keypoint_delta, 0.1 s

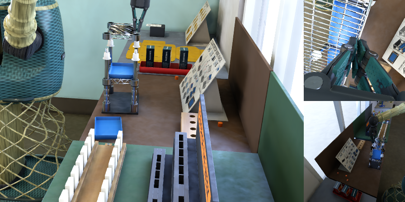R -44 390 1804, -8 100 0, 100 8 1, 4. Base. Camera 753, 2 38 93, 100 -5 0

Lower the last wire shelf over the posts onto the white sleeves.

R500508500503501499494500499 B500500500
